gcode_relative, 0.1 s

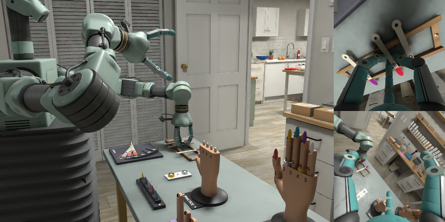R 462 -140 1179, 78 56 -29, 61 -78 13, 142, tips 0 -82 147, 71 41 147, -71 41 147. L 601 135 782, 0 0 -100, -17 99 0, 16, tips 0 18 147, 13 -8 147, -11 -7 147. Base. Camera 295 -1040 1201, 20 96 -21, 98 -21 -3

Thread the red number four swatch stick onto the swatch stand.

T2 G91 G1 X0.0 Y0.0 Z0.0 A0.0 B0.0 C0.0 S0.0
T2 M100 (thumb) 0.0 -3.3 -0.1
T2 M100 (index) -4.1 2.4 -1.9
T2 M100 (middle) -2.6 -1.2 -0.2
